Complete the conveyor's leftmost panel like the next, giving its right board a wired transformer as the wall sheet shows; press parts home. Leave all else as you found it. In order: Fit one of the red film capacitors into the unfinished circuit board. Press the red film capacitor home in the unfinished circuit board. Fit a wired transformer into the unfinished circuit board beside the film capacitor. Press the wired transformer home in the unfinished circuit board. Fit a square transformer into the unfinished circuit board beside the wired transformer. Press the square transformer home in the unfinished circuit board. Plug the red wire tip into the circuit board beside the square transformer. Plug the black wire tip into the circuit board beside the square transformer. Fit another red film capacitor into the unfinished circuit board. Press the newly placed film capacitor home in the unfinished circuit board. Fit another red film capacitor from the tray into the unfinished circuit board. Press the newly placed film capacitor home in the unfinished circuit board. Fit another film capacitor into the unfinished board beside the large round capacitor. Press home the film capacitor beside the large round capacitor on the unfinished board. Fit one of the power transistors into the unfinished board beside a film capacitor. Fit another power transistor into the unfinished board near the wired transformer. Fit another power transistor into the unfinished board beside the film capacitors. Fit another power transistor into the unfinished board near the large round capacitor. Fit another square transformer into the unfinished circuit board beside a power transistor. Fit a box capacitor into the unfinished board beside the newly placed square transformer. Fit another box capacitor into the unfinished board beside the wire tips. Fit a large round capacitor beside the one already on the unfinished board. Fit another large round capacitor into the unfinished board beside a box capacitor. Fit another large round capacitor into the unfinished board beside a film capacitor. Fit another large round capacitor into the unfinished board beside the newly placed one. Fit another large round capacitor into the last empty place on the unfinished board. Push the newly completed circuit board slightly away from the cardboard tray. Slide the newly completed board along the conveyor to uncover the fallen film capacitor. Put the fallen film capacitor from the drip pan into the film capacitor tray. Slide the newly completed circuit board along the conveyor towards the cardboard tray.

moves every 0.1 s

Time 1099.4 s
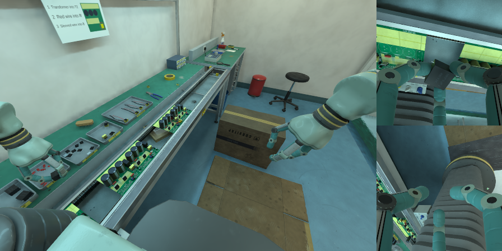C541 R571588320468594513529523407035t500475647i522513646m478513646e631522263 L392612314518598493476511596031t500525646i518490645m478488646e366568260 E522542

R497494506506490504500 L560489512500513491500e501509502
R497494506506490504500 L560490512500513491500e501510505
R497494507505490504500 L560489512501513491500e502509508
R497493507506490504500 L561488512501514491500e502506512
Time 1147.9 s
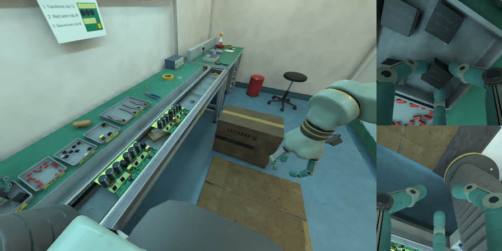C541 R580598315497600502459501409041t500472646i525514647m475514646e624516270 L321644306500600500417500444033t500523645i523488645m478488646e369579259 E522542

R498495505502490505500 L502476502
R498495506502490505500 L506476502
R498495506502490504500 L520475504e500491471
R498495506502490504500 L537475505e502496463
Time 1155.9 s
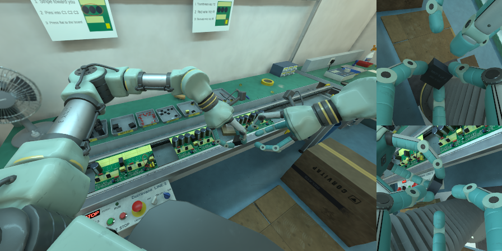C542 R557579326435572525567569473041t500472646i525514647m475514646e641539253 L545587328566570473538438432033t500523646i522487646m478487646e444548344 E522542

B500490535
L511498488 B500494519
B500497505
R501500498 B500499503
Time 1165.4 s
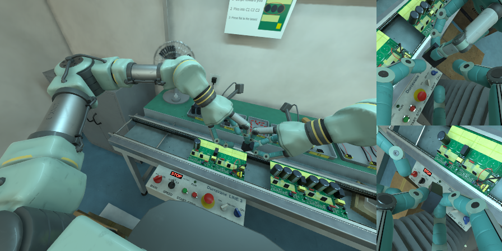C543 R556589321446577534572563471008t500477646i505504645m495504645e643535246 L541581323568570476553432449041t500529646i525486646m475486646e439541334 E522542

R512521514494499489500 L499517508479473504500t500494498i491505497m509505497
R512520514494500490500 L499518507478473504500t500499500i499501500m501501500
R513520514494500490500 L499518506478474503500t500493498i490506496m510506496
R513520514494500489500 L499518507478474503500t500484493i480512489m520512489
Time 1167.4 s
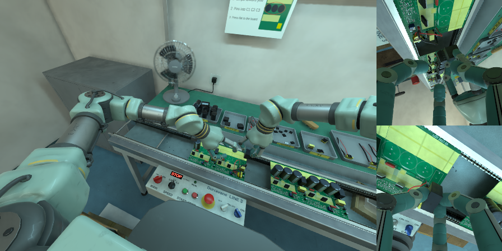C543 R574628344499600502593502463008t500477645i505504645m495504645e612541283 L545615337573568502496502600035t500526646i523487646m477487646e440566334 E522542

R502517498 L509525503479473503500
R501513499 L509524502480475502500
L507516501487483502500
L504508499494492501500
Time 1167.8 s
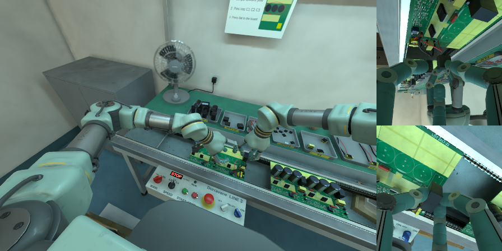C543 R573634344499600502593502463008t500477645i505504645m495504645e611544283 L547625339569572508461528588035t500526646i523487646m477487646e444575334 E522542

R502501498 L502502497
hold
Rt499531482
R502501498t499531482i476478476
Rt499531482
Rt499531482m529478470 L501502497
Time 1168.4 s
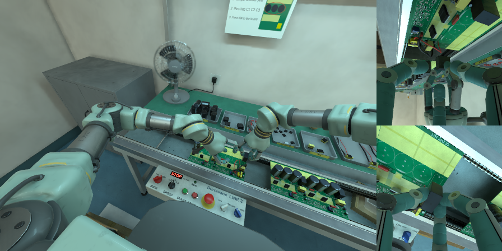C543 R574634344499600502593502463008t500477645i505504645m495504645e611544283 L547625339569572508460529587035t500526646i523487646m477487646e445575334 E522542

R501502497t499531482
Rt499531481
Rt499531481 L501502496
Rt499531481
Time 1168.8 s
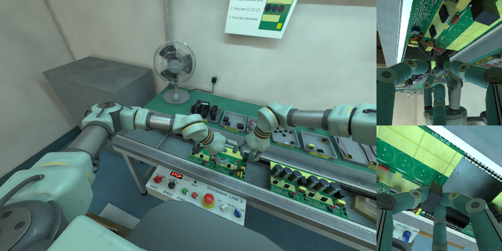C543 R573634343499600502593502463008t500476645i505504645m495504645e611544283 L547625339569572508460529587035t500526646i523487646m477487646e444575334 E522542

Rt499531481
Rt499531481
R502502499t499531481i477478476 L502504498498497501500
R502505499t499531481 L503508499495493501500e477503494
R501507498t499531481m528477470 L504509499494491501500
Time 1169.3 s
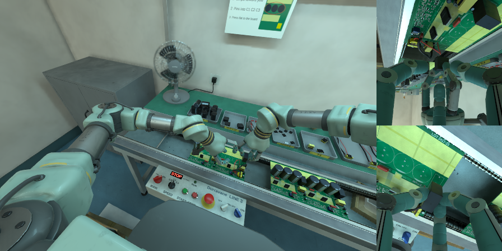C543 R573635344499600502593502463008t500476645i506504645m495504645e611544284 L547625340568572509456531584035t500526646i523487646m477487646e445576334 E522542

Rt499532481
Rt499532481 L503504497498498500500
Rt499532481i477478477
Rt499532481 L501502497
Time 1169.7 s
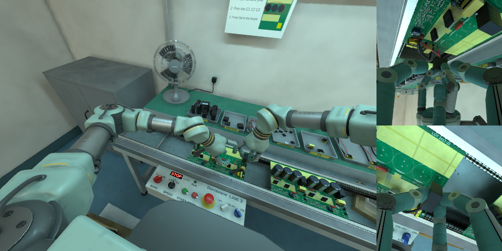C543 R573636343499600502593502463008t500476645i505504645m495504645e611545284 L548627340568573510452534581035t500526646i523487646m477487646e446577334 E522542

Rt499532481
R503503499t499532481
R505506500499500498500t499532481
R505509500498500497500t499532481
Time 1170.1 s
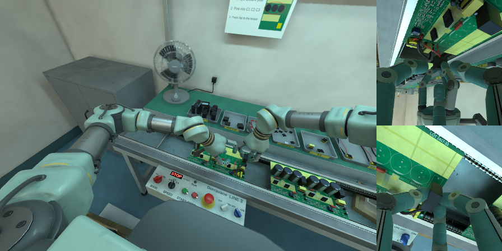C543 R574637344500600501593501463008t500476645i505504645m495504645e611546284 L548627340568573510452534581035t500526646i523487646m477487646e445577334 E522542

R504512500t499532481
R502511499t499532481
Rt499532481i478478477
Rt499532481 L502502497
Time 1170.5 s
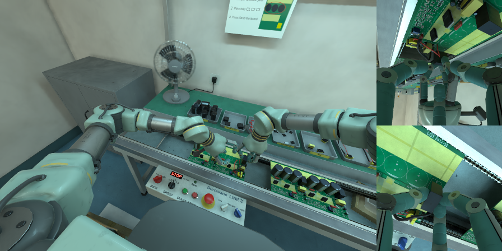C543 R574640344501600500593499463008t500476645i506504645m495504645e609548285 L548627340568573510452534581035t500526646i523487646m477487646e445577334 E522542

Rt499532481i478478478
Rt499532481m528477471
Rt499532481
R502503498t499532481
R502506497500501501500t499532481
R502508497t499532481
R502507498t499532481
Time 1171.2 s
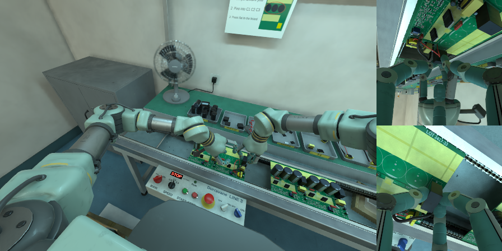C543 R574641344501600500592499462008t500476645i506504645m495504645e609549285 L548627340568573510452534581035t500526646i523487646m477487646e446577334 E522542

Rt498532481
R501503499t498532481
Rt498532481m527477471
Rt498532481
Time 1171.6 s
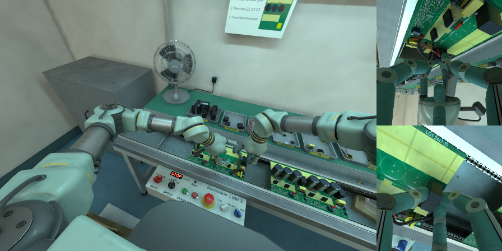C543 R574642344500600500592500462008t500476645i506504645m495504645e609550285 L548627340568573510452534581035t500526646i523487646m477487646e446577334 E522542

Rt498532481
Rt498532481i479478479
R502502497t498532481
Rt498532481
Rt498532481
R502501499t498532481
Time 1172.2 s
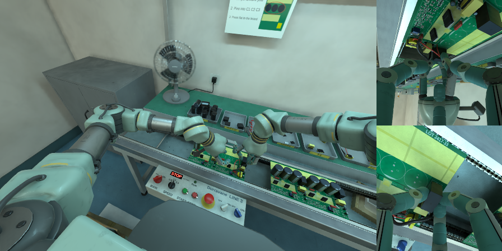C543 R574643343500600500592500462008t500476645i506504645m495504645e609550285 L548627340568573510452534581035t500526646i523487646m477487646e446577334 E522542

Rt498532481
Rt498532481
Rt498532481
R501501499t498532481m527476471
Rt498532481
R501502498t498532480
Rt498532480i480478479e473499514
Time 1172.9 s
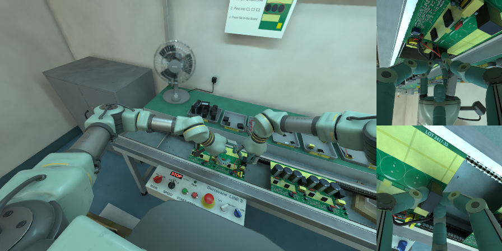C543 R574643344500600500592500462008t500476645i506504645m495504645e609550285 L548627340568573510452534581035t500526646i523487646m477487646e446577334 E522542

Rt498532480
R502501498t498532480
Rt498532480
Rt498532480
Rt498532481
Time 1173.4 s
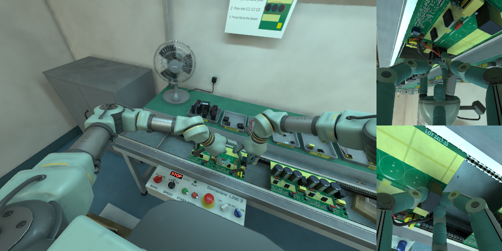C543 R574643344500600500592500462008t500476645i506503645m495503645e609549285 L548627340568573510452534581035t500526646i523487646m477487646e446577334 E522542

R502502498t499543468i472475469m533474460
R502504498t499544466i470475466m534473457
R502505498t499541470i469475465m535473456
R502507498t498540472
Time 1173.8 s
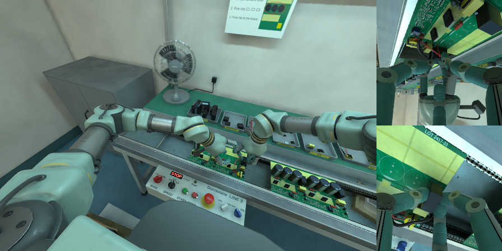C543 R574643344500600500592500462008t500477645i506504645m496504645e609550286 L548627340568573510452534581035t500526646i523487646m477487646e446577334 E522542

R502508498t498539472
R502510498t498540472
R502511498t498540472i470474465m534473457
R502513498t499540472i461477453m534474458
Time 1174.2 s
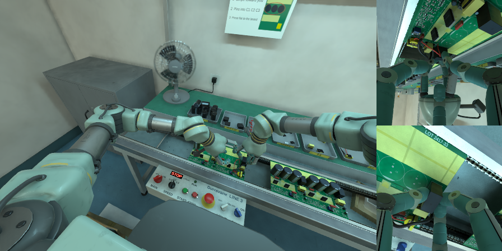C543 R575643345500600501592500462008t500477645i506504645m496504645e609550286 L548627340568573510452534581035t500526646i523487646m477487646e446577334 E522542

R502514498
R502516497t500538475m538477452
R502517497
hold
R503516497
Rt500537476
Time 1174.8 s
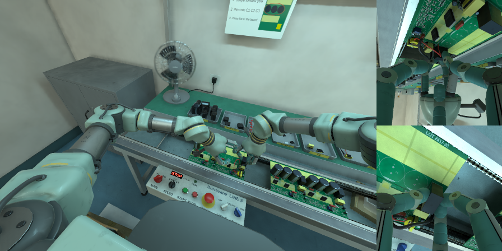C543 R575644345500600501592500462008t500478644i505505644m496505645e609551287 L548627341568573510452534581035t500526646i523487646m477487646e446577335 E522542

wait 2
R503510497
R503506497t500529484i468480468m532479467
R503505497t500511495i487492491m513492491
Rt500499500i500501500m499500500
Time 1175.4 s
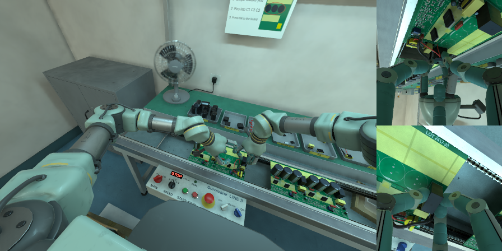C543 R574643344500600500592500462008t500477644i505505645m495505645e609550286 L548627340568573510452534581035t500526646i523487646m477487646e446577334 E522542

Rt500498500i501501500m499501500
Rt500497500i502501500m498501500
R502504497t500497500i503501500m498501500
Rt500491501i514507501m486507500
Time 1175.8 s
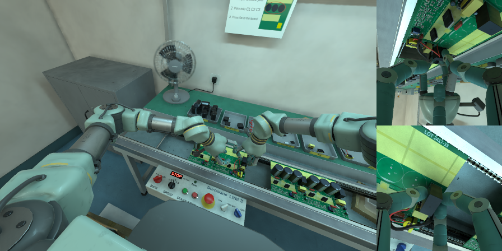C543 R574644344500600500592500462015t500473645i507506645m493506646e608551286 L548627340568573510452534581035t500526646i523487646m477487646e446577334 E522542

Rt500488501i515508501m484508500
Rt500493501i513507501
Rt500500501i508503501m492503501
Rt500505501m496501501
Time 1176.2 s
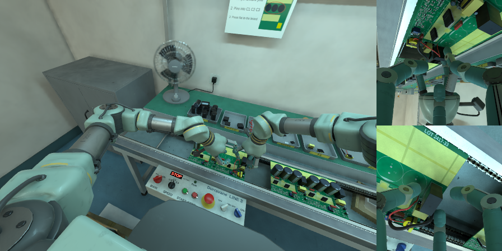C543 R574644344500600500592500462043t500464646i522514646m478514646e608551286 L548627340568573510452534581035t500526646i523487646m477487646e446577334 E522542

Rt500506501
Rt500506500
hold
hold
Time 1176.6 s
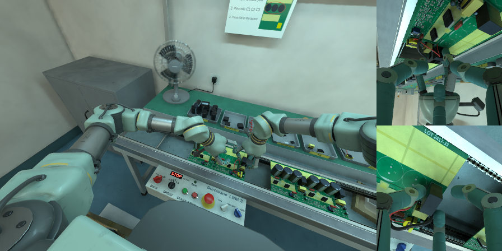C543 R574644344500600500592500462040t500471646i524513647m476514647e608551286 L548627340568573510452534581035t500526646i523487646m477487646e446577334 E522542

R501498498t500501500
R502495498
R502490498
R502487498
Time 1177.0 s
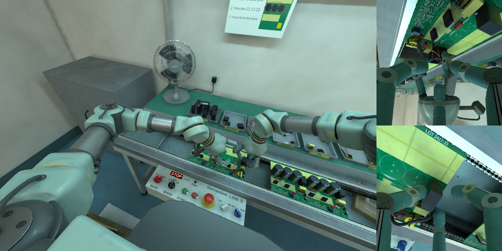C543 R574642343500600500592500462039t500472646i524513647m476514647e609549285 L548627340568573510452534581035t500526646i523487646m477487646e446577334 E522542

R502483499
R502482499
R502487498
hold
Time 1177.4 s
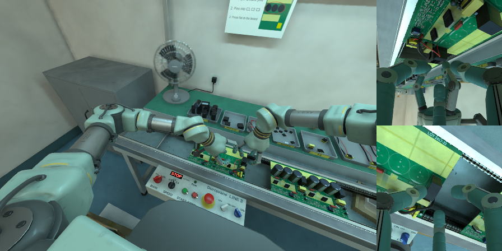C543 R574636344500600500592500462039t500472646i524513647m476514647e610545284 L548627340568573510452534581035t500526646i523487646m477487646e446577334 E522542

hold
hold
R502482498 L489490495504506506500t500505500i504498500m496497500
R502464496t500499500i501501500m499501500 L475478493508512512500t500513500i511493500m489493500
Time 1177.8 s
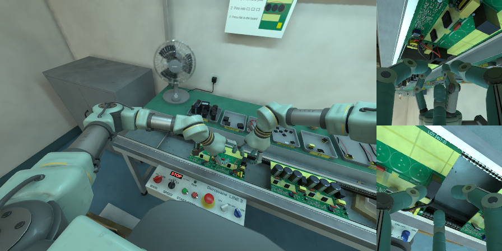C543 R574635343500600500592500462039t500472646i524513647m476514647e610544284 L547626339567574510453532582037t500526646i523487646m477487647e445575334 E522542

R505454486501501500500 L461473491512518517500t500521500i518489500m482489500
R508460471500502500500 L454477489513522520500t500520500i518489500m482490500
R511468461500503500500 L451482488512524521500
R513473457500503500500i501500500 L451483488511526521500
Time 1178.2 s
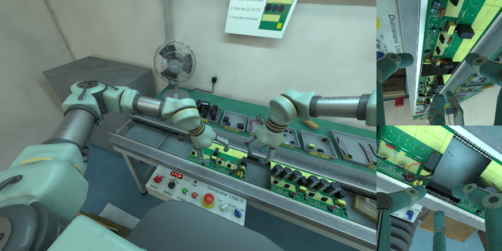C543 R577617334500600501591500459041t500471646i525514647m475515647e617531277 L528616337548587507474506596081t500549647i542476646m458476647e439557335 E522542

R514476455499504500500 L451484489510527521500e454460483
R514476454499504500500 L451483490508528521500m499499500
R514476454499504500500 L451482490506528521500
R514476454500503500500e496470486 L451483490505529521500
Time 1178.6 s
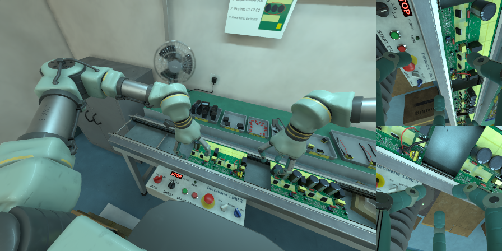C543 R581608317500600501589500455042t500471646i525514647m475515647e626522264 L508610333526596504509493599084t500550647i543475646m457475647e432542332 E522542

R514476454500503500500 L452483490503529521500
R513476456499503500500 L453484490501529520500
R512481462499503500500 L461486492500524517500
R509486472499503500500 L471490494499518513500
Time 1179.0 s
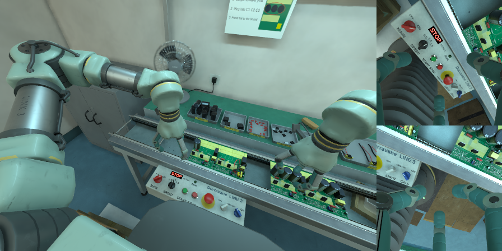C543 R584600302500600501588500452042t500471646i525514647m475515647e633515250 L490604330505600501543497590084t500550647i543475646m457475647e428531328 E522542

R507492484 L485495497499510508500
hold
R503500499 L501500500500501501500
hold
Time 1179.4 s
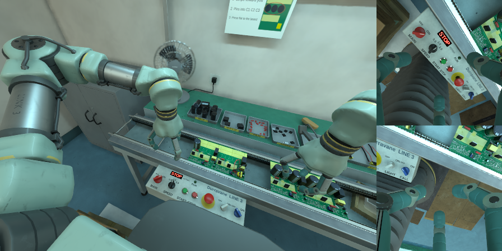C543 R585599299500600500587500451042t500471646i525514647m475515647e635513246 L487603330500600500549500587084t500550647i543475646m457475647e427529327 E522542

L502500499
hold
hold
R503500500 L503500500
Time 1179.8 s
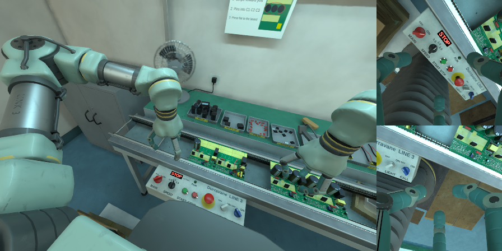C543 R585599299500600500587500451042t500471646i525514647m475515647e635514246 L487603330500600500549500587084t500550647i543475646m457475647e427529327 E522542

R504500500
hold
R504500500
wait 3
B500500498
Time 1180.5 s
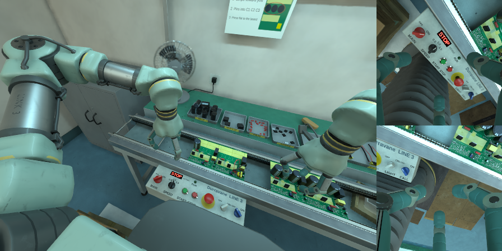C543 R585598300500600500587500451042t500471646i525514647m475515647e635513246 L487603330500600500549500587084t500550647i543475646m457475647e427529327 E522542

B499501490
B499502478
B498503466
B498504456
